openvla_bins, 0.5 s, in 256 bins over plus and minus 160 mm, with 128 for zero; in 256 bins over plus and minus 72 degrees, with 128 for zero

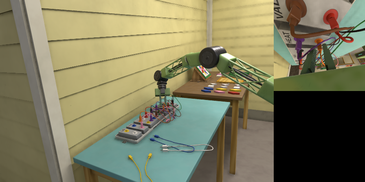R 197 118 1485, 3 95 -30, 100 -5 -6, 22. Base. Camera 1400, -8 -96 -26

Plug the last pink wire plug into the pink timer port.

126 69 121 165 116 134 53 128 128 128
